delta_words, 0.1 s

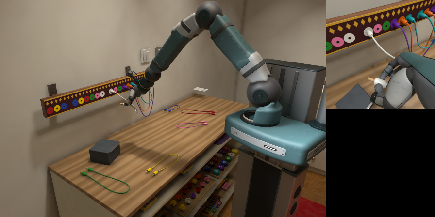R -194 436 1135, -60 75 -29, -10 29 95, 3, tips 18 33 106, 18 58 108, 6 45 63. Base. Camera 1506, 0 37 93, 100 0 0

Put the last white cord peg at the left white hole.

R left 21 up 15 away 8 tipnear 11 cw 12 close 3t501511495i502489494m500500501 B500500500
